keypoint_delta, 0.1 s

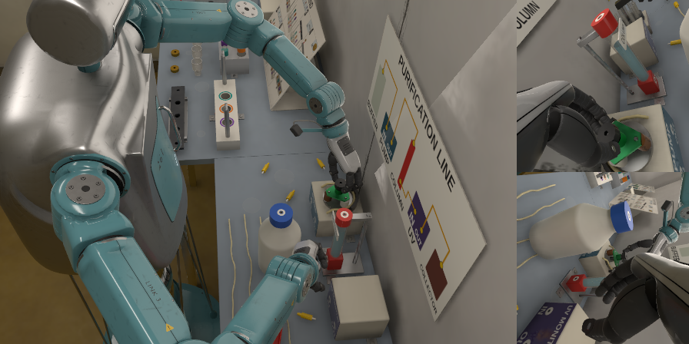R 135 967 521, 47 88 0, 0 0 100, 35, tips 15 22 124, 21 72 125, 4 71 125. L 212 1000 799, 0 100 1, -61 -1 80, 23, tips 14 -29 124, 21 -68 125, 4 -66 125. Base. Camera 1146, 0 77 64, 100 -1 0

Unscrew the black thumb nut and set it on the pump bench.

R500500500t500499500i500499500m500500500 L500500500502500480495499515t502486496i499510497m501506498
